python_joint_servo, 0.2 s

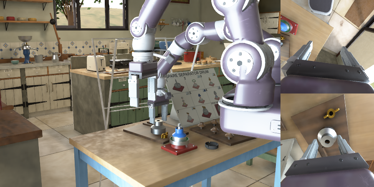R joints 7 58 25 55 0 42 12, 560 -246 915, -1 1 -100, 33 94 0, 64. L joints -4 14 10 121 0 36 4, 381 163 1111, 0 0 -100, 0 100 0, 94. Torso joints 825. Base. Camera -114 940 1315, 54 -82 -20, -84 -55 -1
right.servo_j([0.116, 1.005, 0.445, 0.959, 0.008, 0.739, 0.217])
right.gripper.move(0.064)
left.servo_j([-0.078, 0.240, 0.168, 2.106, 0.001, 0.626, 0.077])
left.gripper.move(0.094)
torso.move(0.825)
base.move(0.000, 0.000, 0.000)

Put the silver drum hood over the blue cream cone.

right.servo_j([0.117, 1.030, 0.446, 0.945, 0.008, 0.723, 0.215])
left.servo_j([-0.078, 0.240, 0.168, 2.107, 0.001, 0.626, 0.077])
